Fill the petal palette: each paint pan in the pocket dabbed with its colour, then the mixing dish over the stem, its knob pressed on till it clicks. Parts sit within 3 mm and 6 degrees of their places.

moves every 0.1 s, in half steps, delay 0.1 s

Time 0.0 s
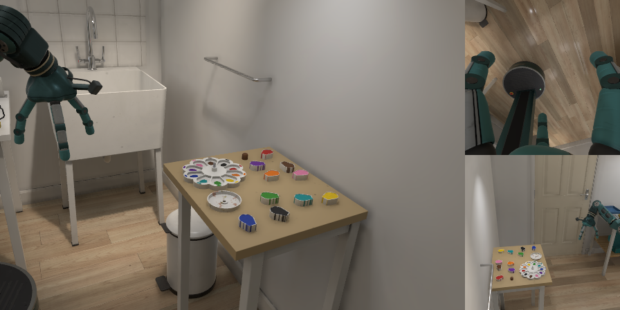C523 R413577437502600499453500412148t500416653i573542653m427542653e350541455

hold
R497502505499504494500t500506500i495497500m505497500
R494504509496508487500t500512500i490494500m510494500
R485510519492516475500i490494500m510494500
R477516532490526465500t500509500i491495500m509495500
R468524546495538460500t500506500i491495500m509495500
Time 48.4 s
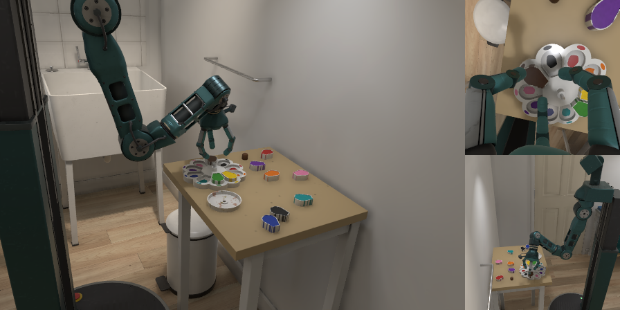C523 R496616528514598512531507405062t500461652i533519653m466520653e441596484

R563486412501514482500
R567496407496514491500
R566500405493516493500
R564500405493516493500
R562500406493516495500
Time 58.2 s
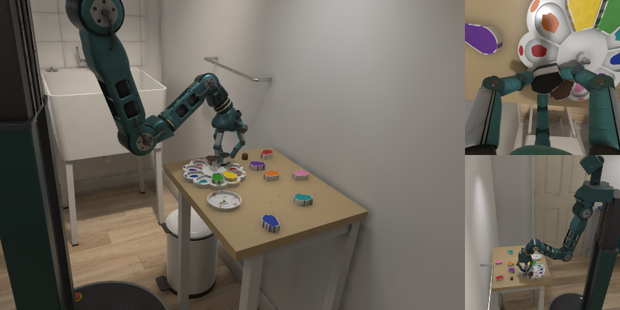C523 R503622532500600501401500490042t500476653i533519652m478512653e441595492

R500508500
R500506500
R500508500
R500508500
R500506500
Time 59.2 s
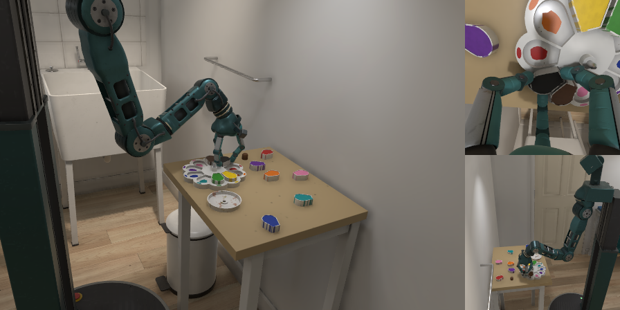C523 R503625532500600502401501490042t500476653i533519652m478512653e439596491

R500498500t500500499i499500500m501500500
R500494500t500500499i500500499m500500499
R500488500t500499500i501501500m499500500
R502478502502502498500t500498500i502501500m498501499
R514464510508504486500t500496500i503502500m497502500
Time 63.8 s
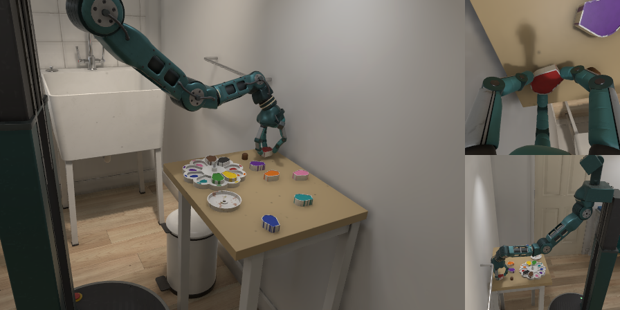C523 R541623559502600502402502522042t500476653i533519653m478513653e472570519

R465446462523512469500
R456452449525516467500
R441470433522522476500
R431488421516526489500
R428500417505528505500
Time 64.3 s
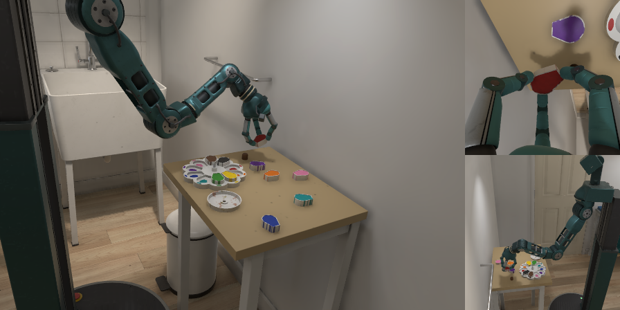C523 R531610548529594519409520537042t500476653i534519653m478513653e454588504

R433508419494530521500
R443522429484526535500
R455532441477522545500
R469536461478516538500
R481532475485510527500
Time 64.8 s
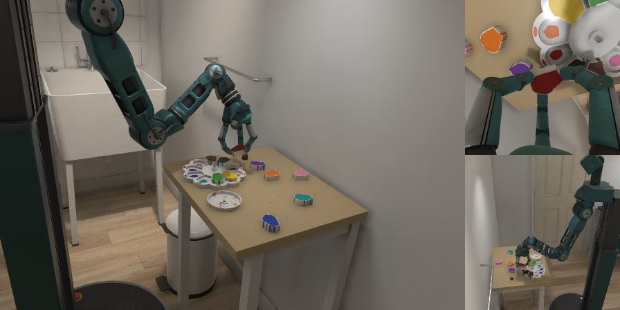C523 R514614528512599507418506557042t500476653i534519653m478513653e449592498

R490520488492506514500
R497508494
hold
R500502500
hold
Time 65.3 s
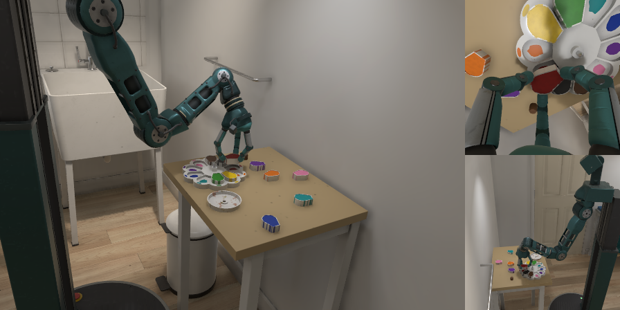C523 R511618524500600500420500561042t500476653i534519653m478513653e450591499

hold
hold
R500504500500498500500
R500508500
R500512500
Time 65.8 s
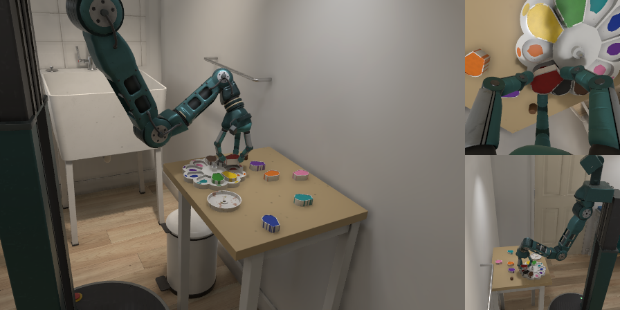C523 R511619525500600500420500560042t500476653i534519653m478513653e450591499

R502512502
R502510502
R500510500498498498500
R500510500
R500510500
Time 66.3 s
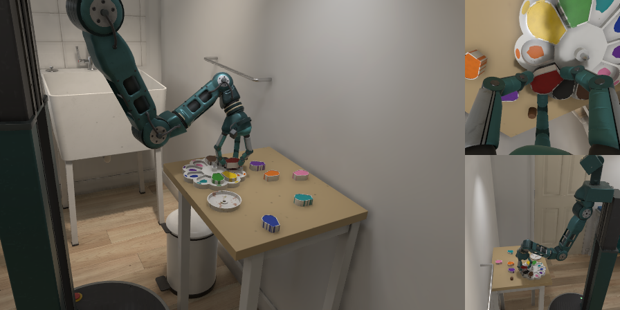C523 R511622525501600499419501559042t500476653i534519653m478513653e449592498

R500508500
R500508500
R500506500
R500506500
R500506500
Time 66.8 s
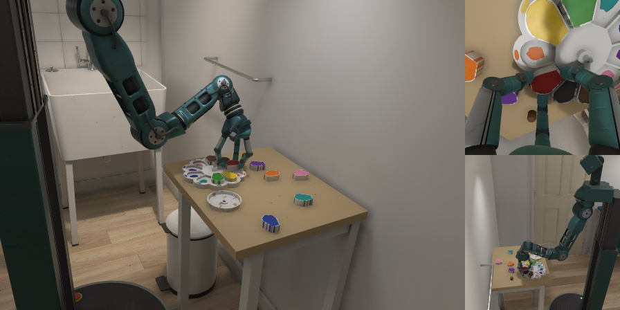C523 R511624525501600499419501559042t500476653i534519653m478512653e449592498

hold
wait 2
Rt500501500i499499500m501500500
Rt500499500i499500500
R500498500i501500500m499500500
R500494500t500499500i501501500m499500500
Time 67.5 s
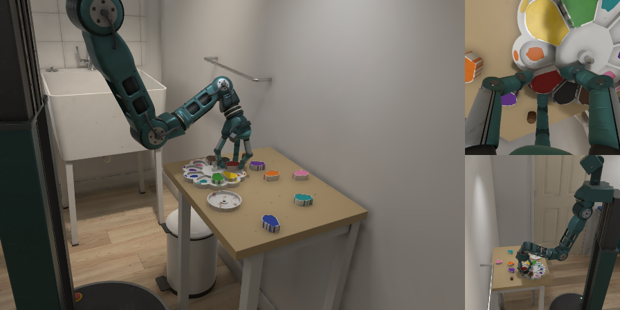C523 R511625525501600499419501559045t500474654i534520653m477513653e448592497

R500488500t500499500i502501500m498501500
R504478499502500498500t500498500i502501500
R522462496509498484500t500489499i507504499m491505499
R546448494519494468500t500484499i510506499m487507499
R572454491521492456500t500487499i508504499
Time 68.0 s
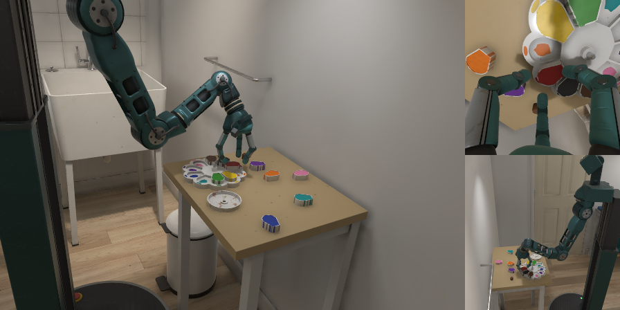C523 R514618525509600504419505558056t500468653i539522653m472516653e449592497

R594466491518490454500i503502500
R613482494508488466500i499499500
R623494494499488482500i497498500
R627502496491488497500i496498500
R623506494487490508500i496497500
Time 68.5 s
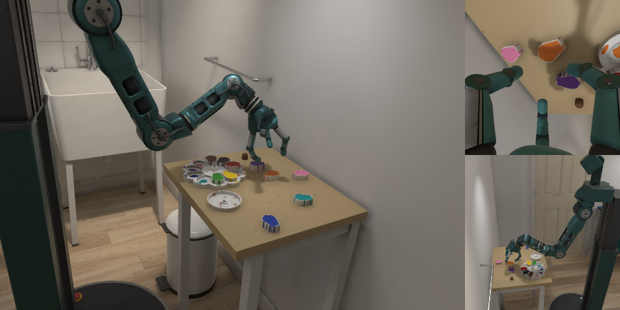C523 R543612523535593514417523551073t500458653i542525652m463521652e453591494

R601516496485492521500i496497500
R577526498484492533500i496498500
R557528498486494537500i497498500
R542528499488496535500
R526528499492498524500
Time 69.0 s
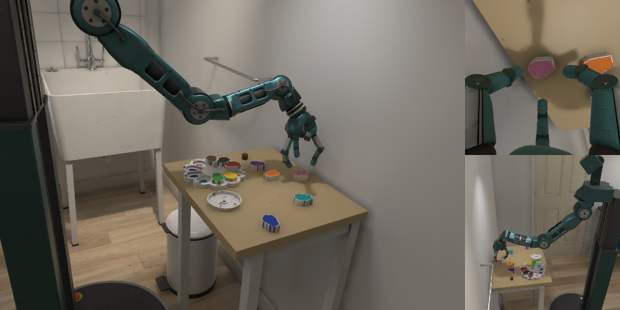C523 R564618522509599504410507542069t500457653i537522652m463521652e480572501

R514522500494498513500
R504516499497500507500
R500508500500500502500
R500504500
hold
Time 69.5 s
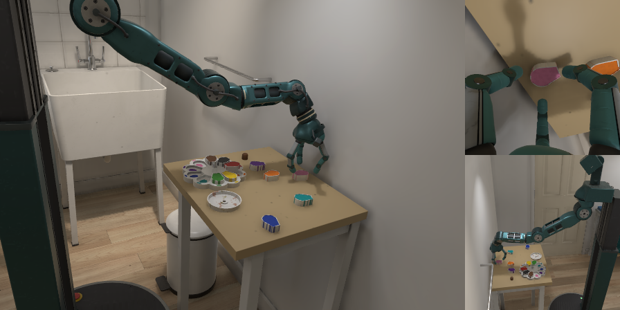C523 R567623522499600500409499541069t500457653i537521652m463521652e490559504

hold
hold
R498510498500502500500
R497520496
R498522498498502498500
R500518500
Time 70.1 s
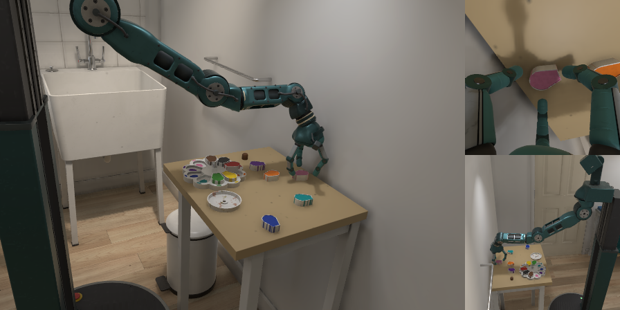C523 R567625521500600500409500542069t500457653i537521652m463521652e490560504

R500510500
hold
R500500500
hold
Rt500511500i495497500m508495500
Rt500519500m516491500
Rm516491500
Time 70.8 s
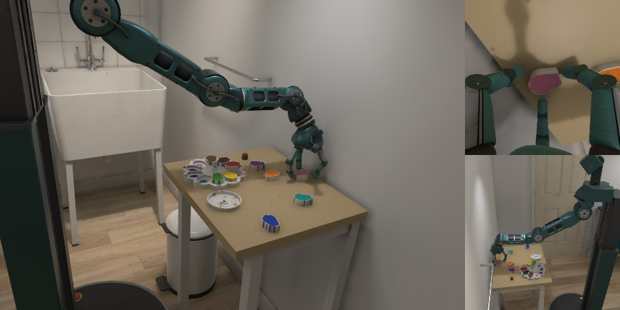C523 R567627521500600500410501543066t500459653i536521652m464521652e490560504

hold
Rt500505500
Rt500506499i498499500m508495499
Rt500508498i497498500m511494497
Rt500510496i496497499m514492495
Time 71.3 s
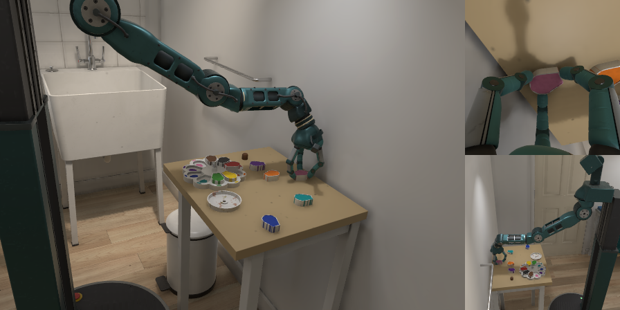C523 R567627521501600500409501543044t500475654i533519653m476514654e490560504

Rt500510495i494497498m516491493
Rt500511494i493496497m517490491
Ri491495497m518490490
hold
hold
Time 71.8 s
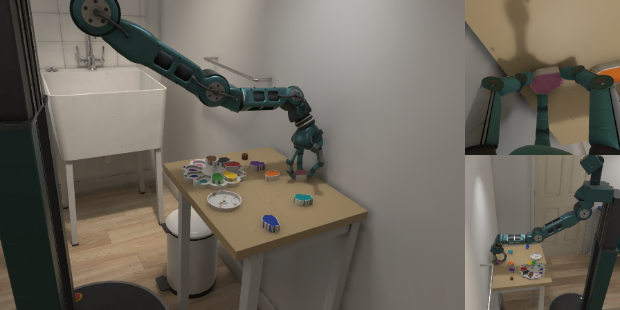C523 R567627521500600500410501543042t500476652i533519652m478513653e490560504

R500498500
R500488500e502488500
R500474500e502472500
R500458500e502460500
R498450500e500458500
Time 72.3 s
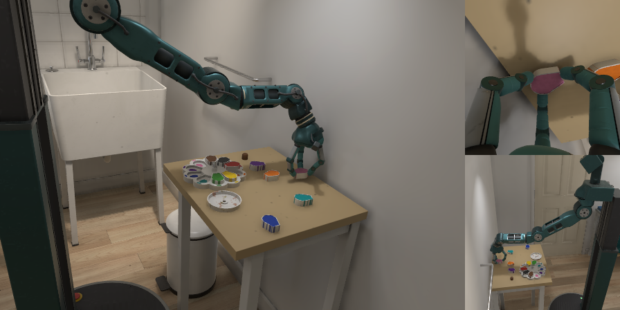C523 R567624521500600500409501543042t500476652i533519652m478513653e490557504

R500448500e500456500
R500456500e502456500
R500468500e502456500
hold
R500496500
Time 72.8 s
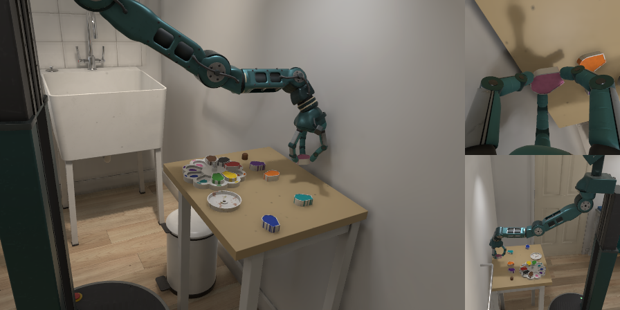C523 R567613521500600500409501543042t500476652i533519652m478513653e490545504

hold
R500498500
hold
R500500500502502500500
R498500502504510489500
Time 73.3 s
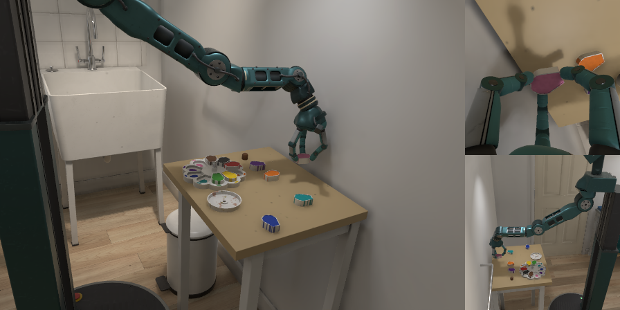C523 R567612521500600500409501543042t500476652i533519652m478513653e490545504

R495500505508520478500
R486498513518536464500
R485492519528550454500
R483488521532564462500
R484484525535572480500
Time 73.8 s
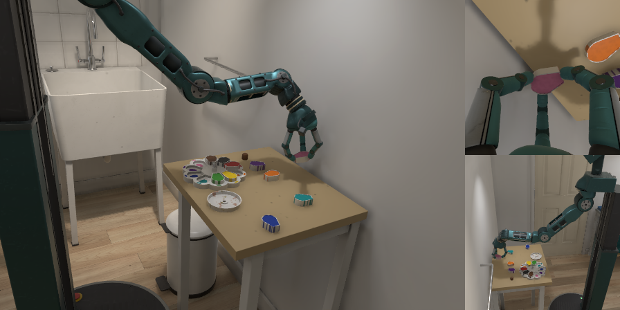C523 R565612524526596510425514565042t500476652i533519652m478513653e477560502

R487484529534576496500
R489492530534578508500
R487496531535578514500
R485498529535578516500
R485498529533578516500
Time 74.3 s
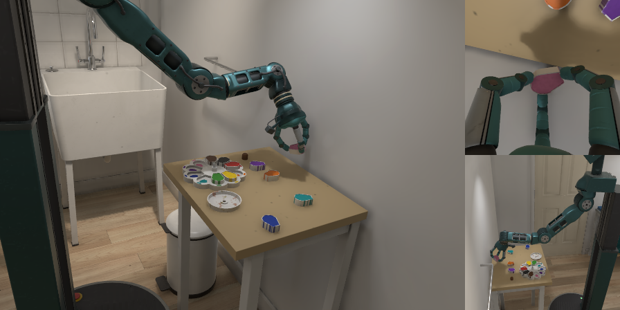C523 R562609532539591514486490599042t500476652i533519652m478513653e479555508

R485500527533578516500
R483500527533580516500
R480502526533580516500
R480500524533578516500
R475500521531578515500
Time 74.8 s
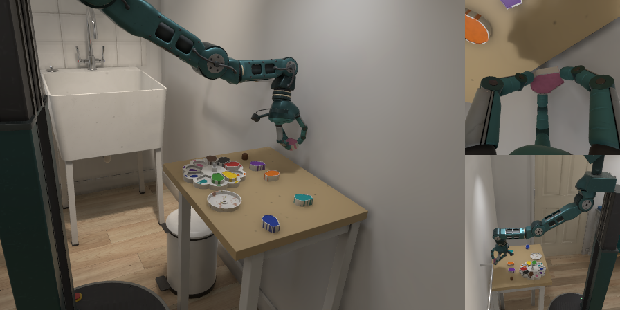C523 R557609539537592515557465574042t500476652i533519652m478513653e488542512

R471500519531578515500
R464502517533578516500
R457500512533578516500
R448500507533578516500
R437502501531578517500
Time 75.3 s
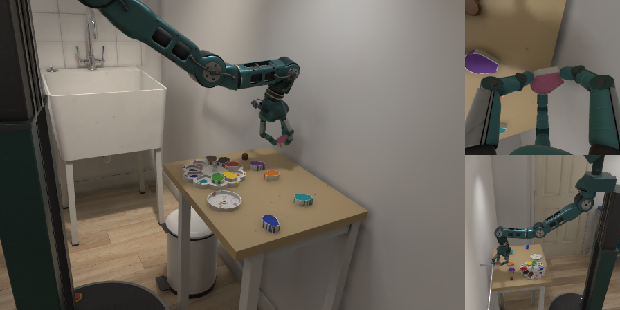C523 R548609544535592516593464505042t500476652i533519652m478513653e485549507

R428502493529576517500
R418500486528574519500
R411500481528572519500
R406500476526568518500
R402502473524566518500
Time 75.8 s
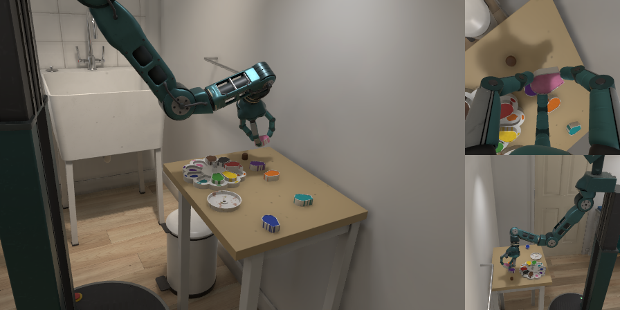C523 R528609542531593517576486436042t500476652i533519652m478513653e465570495

R397502470524564518500
R397504470522562519500
R397510468516562522500
R401514469508558525500
R412518471496552533500
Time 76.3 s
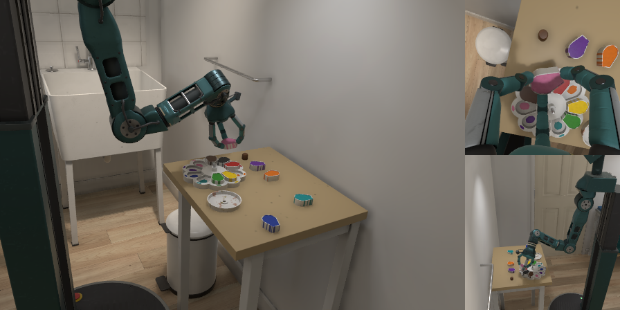C523 R501611534526595519527512404042t500476652i533519652m478513653e434583482

R425520477483546540500
R449526485480534536500
R468528491482520526500
R485520497490510512500
R494510499
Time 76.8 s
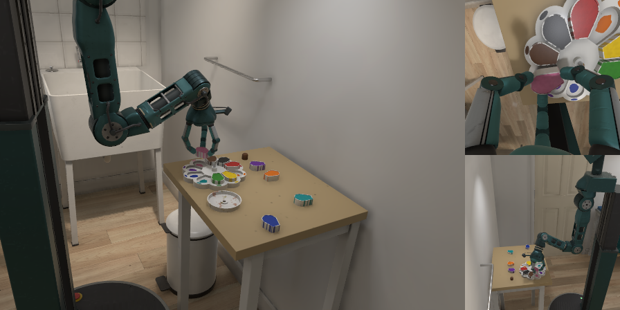C523 R482617528501600502488502401042t500476652i533519652m478513653e426583479

hold
hold
hold
R502500500
R502504500
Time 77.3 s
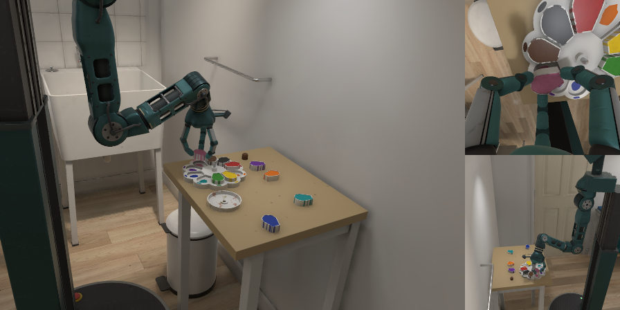C523 R482618528500600500487501401042t500476652i533519652m478513653e426583479

R502508500498500500500
R500512498
R500512498
R500512498
R502510500
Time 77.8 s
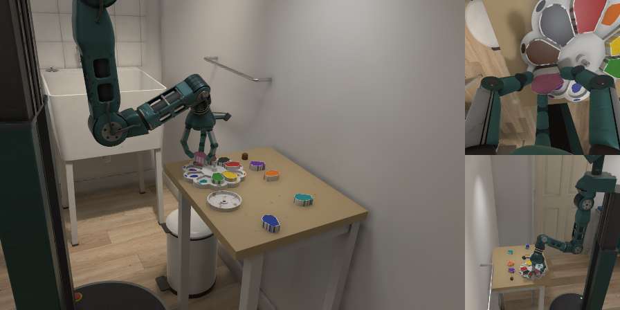C523 R482621528500600500487500401042t500476652i533519652m478513653e425583479

R502510500
R500510500
R500508500
R500508500
R500508500
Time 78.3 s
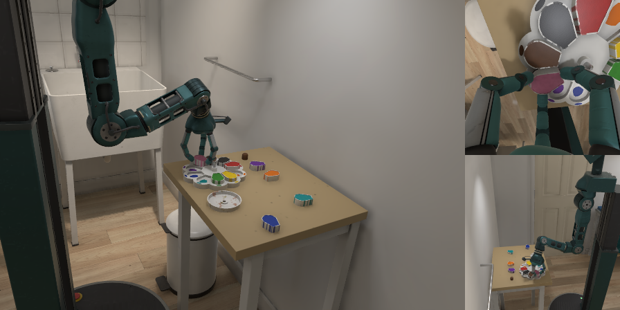C523 R482623528500600500487500401042t500476652i533519652m478513653e425583478

R500508500
R500506500
R500504500
hold
hold
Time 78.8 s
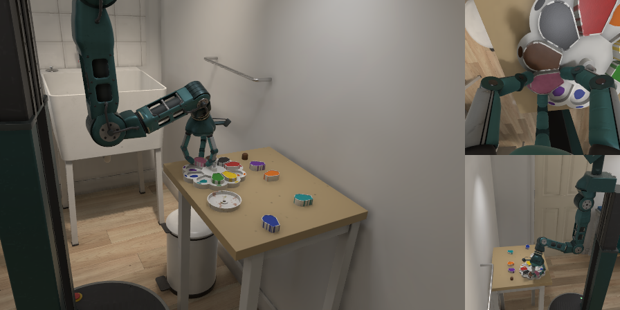C523 R482625528500600500487500401042t500476652i533519652m478513653e424583478

hold
Rt500500501i499500500m501500500
Rt500501500
R500498500t500499500i501500500m499500500
R500494500t500499499i501501500m500500499
R500488500t500498499i502501500m499501499
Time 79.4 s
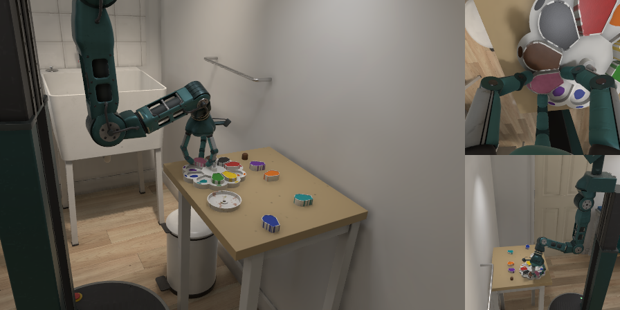C523 R482625528500600500487500401046t500474653i534520652m476514653e424583478

R502480498502502498500t500497500i503502500m498501500
R513464479510510486500t500489500i507504500m490506500
R525454457520522474500t500486500i509505500m488507500
R537454434525534467500t500488500i506504500
R548464416523544468500i502501500
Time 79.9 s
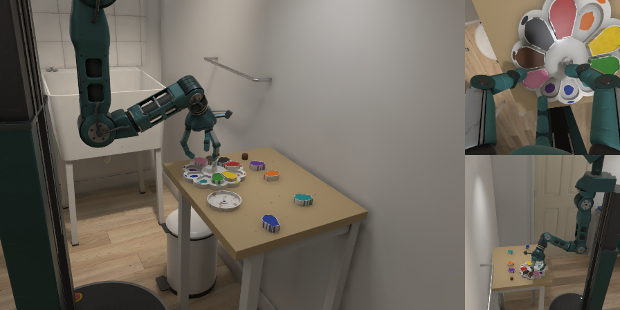C523 R486616522513599509476512404066t500462652i542524652m467519653e419583475

R558480406514550477500i498499500
R566494405506552491500i497498500
R570500402504554497500i496498500
R570502400502554500500i496498500
R568500401504554499500i496498500
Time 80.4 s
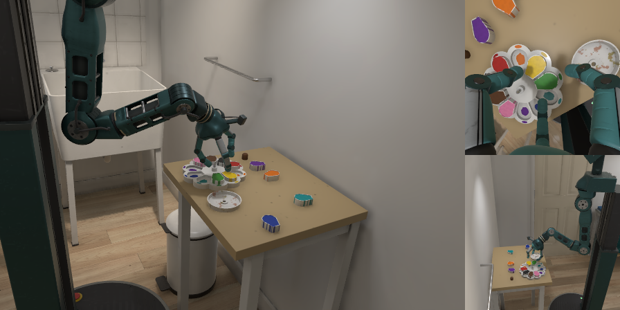C523 R503612497531595508438527426070t500458652i540523652m464521653e411583477

R568500401504554497500
R568500401506554497500
R570500400506554499500
R570504400507552503500
R568510405508552511500
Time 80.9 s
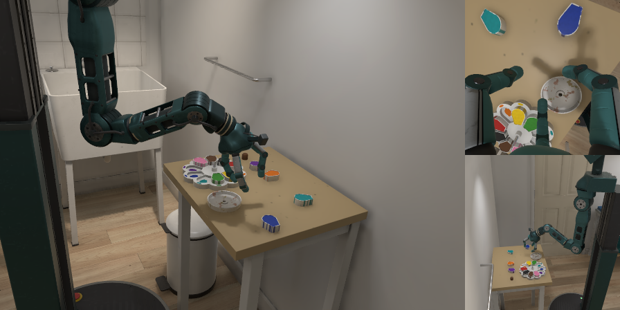C523 R521612470533594498411530466068t500458652i537521653m464521653e423584477

R564522413509546529500
R556534427512540545500
R542536448509528541500
R525534471505516530500
R508524488502508514500
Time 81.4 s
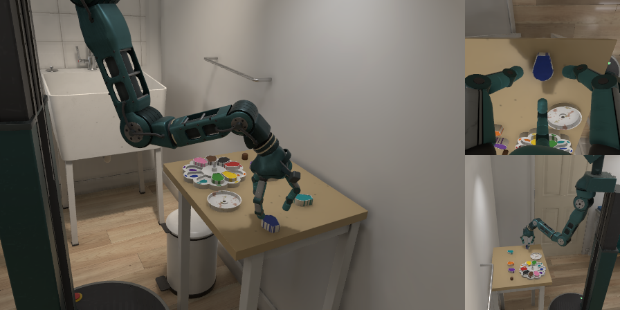C523 R534620451504600499400504501068t500458652i537521653m464521653e451579470

R500510498
hold
R500500500
hold
hold
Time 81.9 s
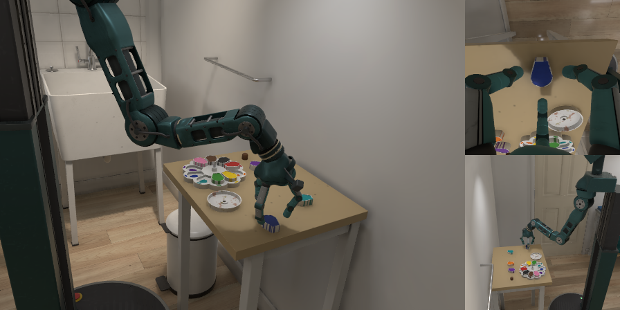C523 R534622450500600500400500503068t500458652i537521653m464521653e454577468

R500510502500500502500
R500520502
R502524502
R502522502500498500500
hold
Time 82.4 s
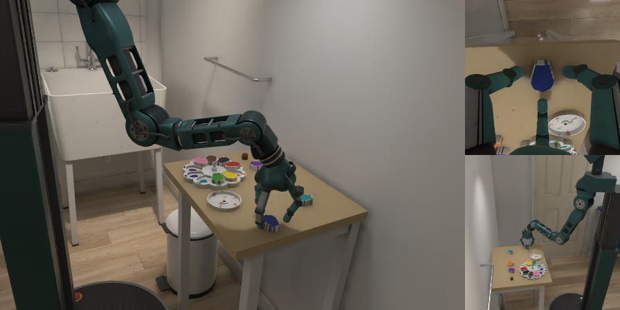C523 R535626450499600500400499503068t500458652i537521653m464521653e455577468

R500504500
hold
hold
Rt500510500i492495500m509495500
Rt500514500i487492500m514492500
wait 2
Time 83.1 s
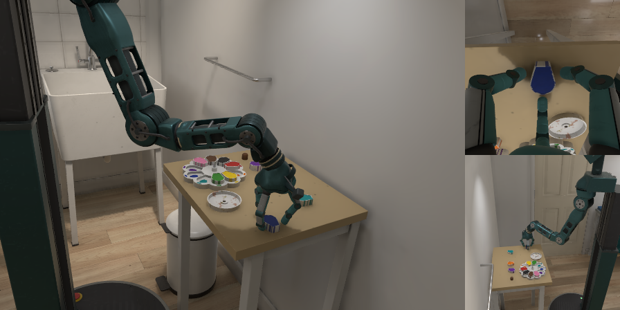C523 R535627450499600500400499502053t500466652i531518653m470517653e454577469

hold
Rm502499500
Rt500502500i497498499m503498499
Rt500502501i496498499m505497499
Rt500503501i495497499m505497498
Rm506497498
Rt500504499i495497498
Rt500504498i494497498m506497497
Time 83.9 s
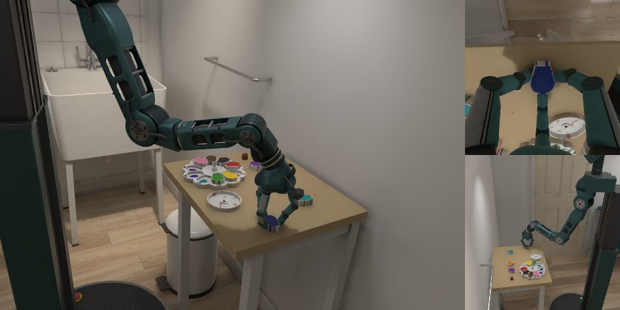C523 R535627450499600500400499502038t500473654i524514653m478513653e454577469

R498496500500500498500
R495472505499496494500
R488446512496490487500
R470430528490478469500
R451430545488466457500
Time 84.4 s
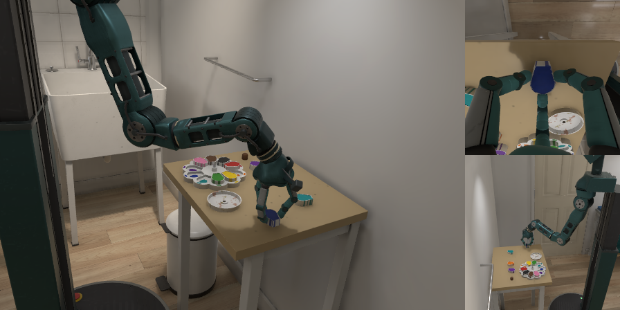C523 R534623451503600499400503500037t500473653i524514653m478513652e451578469

R436446560487454460500
R427470570485446472500
R426488576486440488500
R427498578487438498500
R427504578489436504500
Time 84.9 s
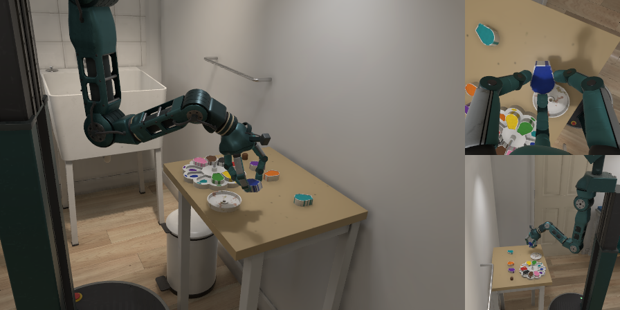C523 R518610467534594496415529456037t500473653i524514653m478513652e424584477

R425504578489436506500
R423502579489436504500
R421502579491436504500
R423506579491438508500
R429510578491438516500
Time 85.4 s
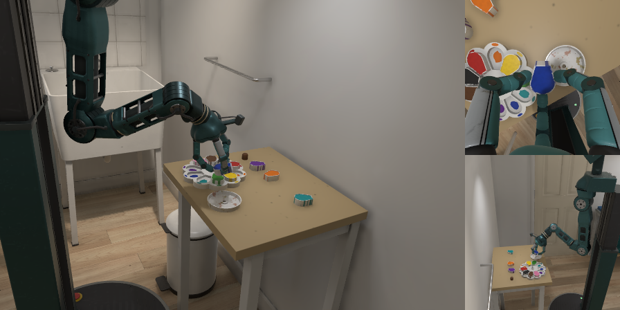C523 R498610488532595504453519414037t500473653i524514653m478513652e410582479

R437520570487444529500
R448528560484452537500
R463532545486464535500
R477530531490476526500
R488522514495488515500
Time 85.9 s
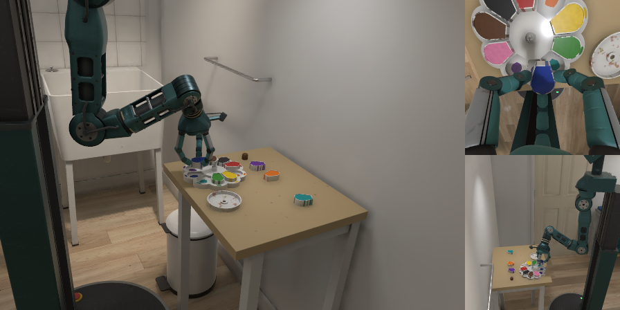C523 R481615505507600502495502400037t500473653i524514653m478513652e416583476

R495510505
R498504500
hold
hold
hold
